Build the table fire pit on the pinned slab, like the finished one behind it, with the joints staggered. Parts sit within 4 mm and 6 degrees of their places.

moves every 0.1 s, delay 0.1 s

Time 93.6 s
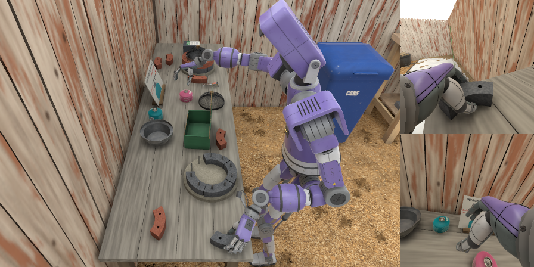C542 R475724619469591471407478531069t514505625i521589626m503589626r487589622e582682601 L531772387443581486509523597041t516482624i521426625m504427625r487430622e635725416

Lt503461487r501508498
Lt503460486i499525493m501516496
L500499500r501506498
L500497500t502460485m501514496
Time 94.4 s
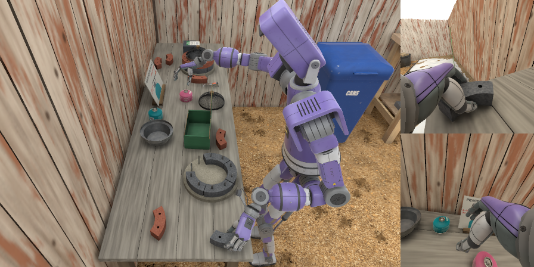C542 R475724619469591471407478531069t514505625i521589626m503589626r487589622e582682601 L530767388443581487510523597039t517483625i520427625m504429625r488433621e635725416

L489475510500515500500e503490474
L486475515500518500500e500488468
L484476520500519500500
L483477524500519500500
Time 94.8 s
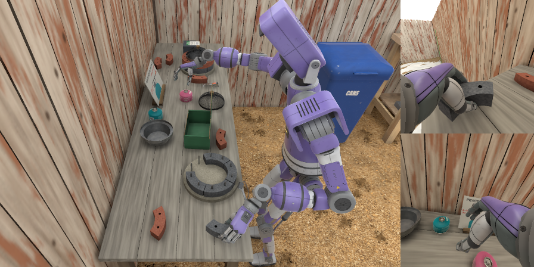C542 R475723618469591471407478531069t514505625i521589626m503589626r487589622e582682601 L524757395442581501533523591039t516483625i520428625m504429625r488432621e635721404

L484479525500519500500
L484481526501519500500
L484482528501519500500e484490472
L485484529500519500500e481490473
